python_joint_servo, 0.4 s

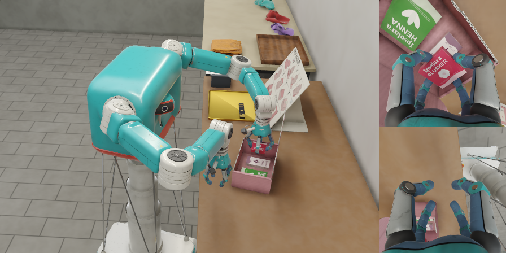R joints 78 55 -77 121 -94 83 128, 375 -177 150, 1 0 -100, -69 72 -1, 44, tips 0 -29 124, 29 0 123, 0 29 123, -29 0 124. L joints 70 37 -68 89 -103 88 -117, 484 137 98, 0 0 -100, -100 1 0, 52, tips 0 31 123, 32 0 123, 0 -34 122, -33 0 122. Torso joints 466. Base. Camera 585 -1329 1174, -22 80 -56, 96 28 2
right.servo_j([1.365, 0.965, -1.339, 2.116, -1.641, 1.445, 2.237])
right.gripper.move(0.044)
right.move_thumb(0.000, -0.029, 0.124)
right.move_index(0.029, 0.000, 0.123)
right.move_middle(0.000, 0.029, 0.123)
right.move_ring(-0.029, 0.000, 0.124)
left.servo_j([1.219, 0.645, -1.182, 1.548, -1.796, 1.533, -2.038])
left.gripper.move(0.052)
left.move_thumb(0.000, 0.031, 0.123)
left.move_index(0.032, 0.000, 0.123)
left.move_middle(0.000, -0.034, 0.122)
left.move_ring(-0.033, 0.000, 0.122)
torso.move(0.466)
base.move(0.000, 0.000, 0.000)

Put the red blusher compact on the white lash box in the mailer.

right.move_index(0.030, 0.000, 0.123)
right.move_middle(0.000, 0.030, 0.123)
right.move_ring(-0.028, 0.000, 0.124)
left.servo_j([1.141, 0.589, -1.245, 1.457, -1.877, 1.425, -2.074])
left.gripper.move(0.037)
left.move_thumb(0.000, 0.009, 0.113)
left.move_index(0.000, 0.000, 0.108)
left.move_middle(0.000, -0.002, 0.109)
left.move_ring(-0.002, 0.000, 0.109)
